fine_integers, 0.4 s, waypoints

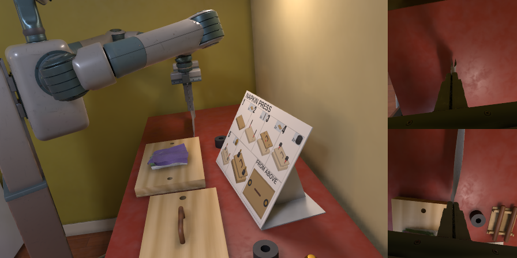R 585 3 164, -1 0 -100, 84 -54 0, 2. L 708 207 164, -1 0 -100, 86 -51 -1, 2. Base. Camera -61 -1123 565, 46 81 -36, 83 -54 -14
58477,266,16389,-27569,-15061,94,189,70816,20690,16412,-27273,-15457,163,187,0,0,0

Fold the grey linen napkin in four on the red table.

58700,115,16227,-27596,-15073,59,0,71123,20545,16289,-27294,-15475,104,0,2,10,3
